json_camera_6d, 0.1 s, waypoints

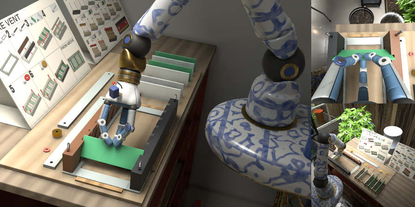R -104 94 1045, -22 97 -6, -73 -13 67, 5, tips 0 -11 147, 10 5 147, -8 5 147. Camera 707, 9 -85 -51
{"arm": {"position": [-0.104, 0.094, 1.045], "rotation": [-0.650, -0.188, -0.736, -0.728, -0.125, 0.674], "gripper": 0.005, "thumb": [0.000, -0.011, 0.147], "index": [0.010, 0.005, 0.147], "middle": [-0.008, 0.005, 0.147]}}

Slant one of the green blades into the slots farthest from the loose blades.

{"arm": {"position": [-0.107, 0.104, 1.044], "rotation": [-0.644, -0.187, -0.742, -0.731, -0.135, 0.669], "gripper": 0.000, "thumb": [0.000, -0.005, 0.145], "index": [0.000, 0.005, 0.143], "middle": [0.006, -0.003, 0.138]}}
